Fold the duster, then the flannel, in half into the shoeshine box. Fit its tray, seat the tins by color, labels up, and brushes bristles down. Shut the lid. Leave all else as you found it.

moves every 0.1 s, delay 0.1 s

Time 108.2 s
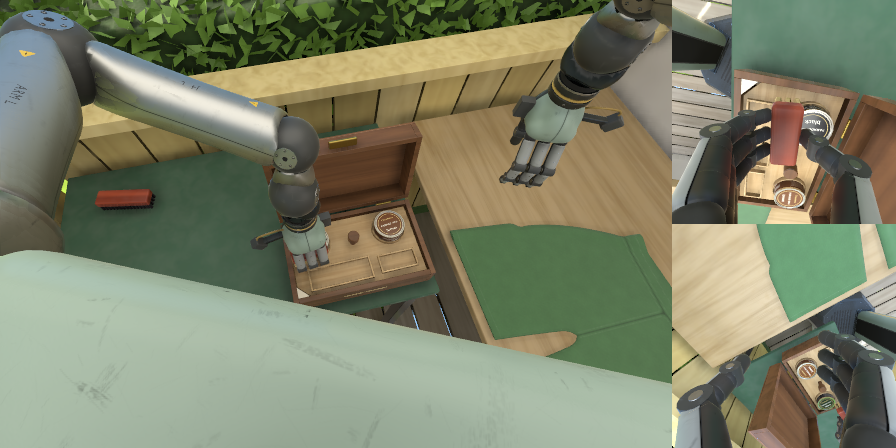C564 R586623347500600500480500402078t500451645i523547647m500547647r477547647e620527287 L485664315500600498467502594028t500525644i523479646m500479647r477479646e423564334 E512564

L556500498500504499500
L554500498500504500500
L552501499502504500500
L550505499504503499500
L543511500507502498500
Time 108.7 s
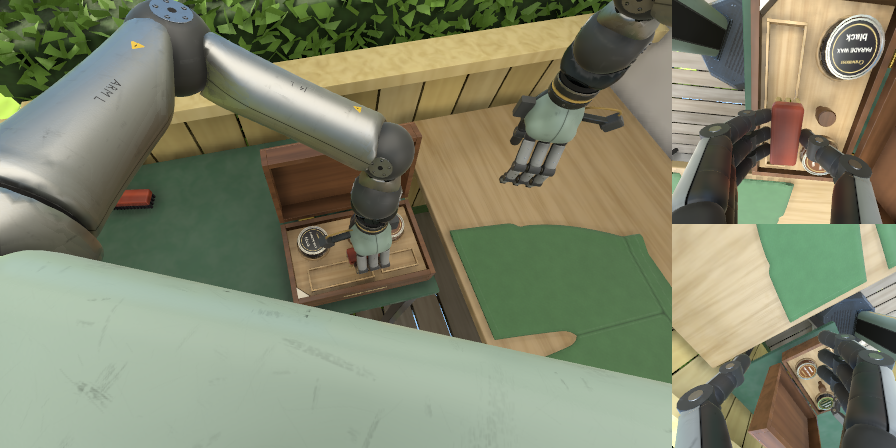C564 R586623347500600500480500402078t500451645i523547647m500547647r477547647e620527287 L518664315500600499475501597028t500525644i523479646m500479647r477479646e456563336 E512564

L535516501510500497500
L524516502510500497500
L516512501508500497500
L507506501505500498500
L501502500
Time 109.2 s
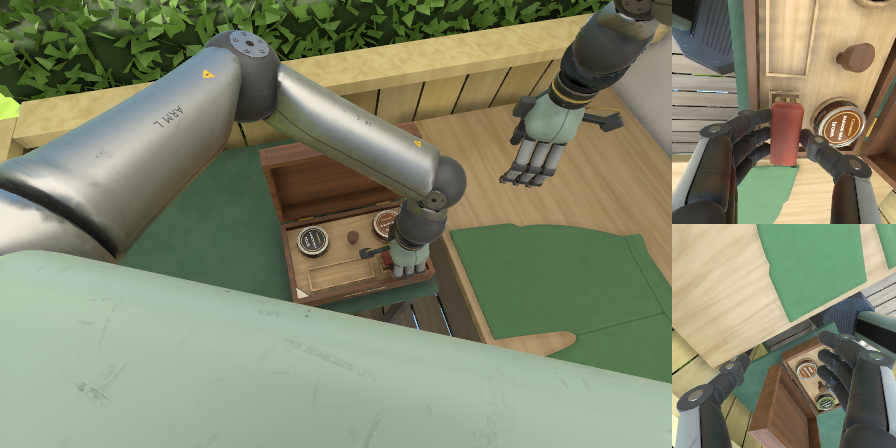C564 R586623347500600500480500402078t500451645i523547647m500547647r477547647e620527287 L536671316503599514476487596028t500525644i523479646m500479647r477479646e473568331 E512564

hold
hold
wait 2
L498499499
hold
hold
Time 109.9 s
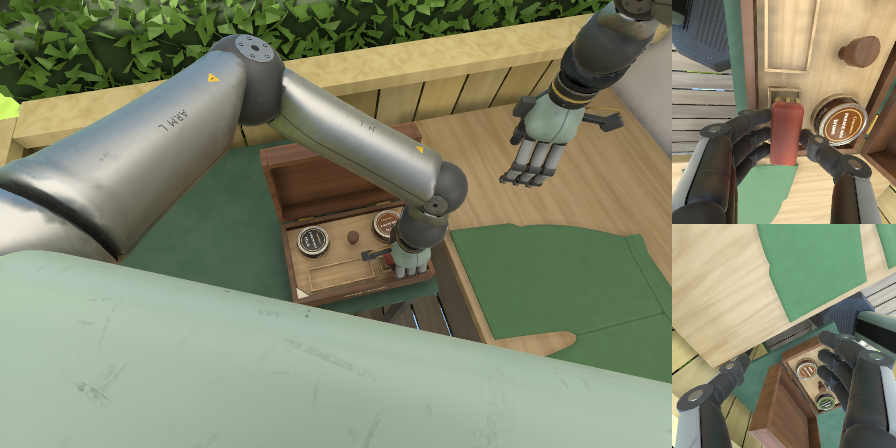C564 R586623347500600500480500402078t500451645i523547647m500547647r477547647e620527287 L536672317504599515476486596028t500525644i523479646m500479647r477479646e473568331 E512564

hold
L498501498
L498502498e500499500
L498503498500500499500e500499500
L499503498
L498503497
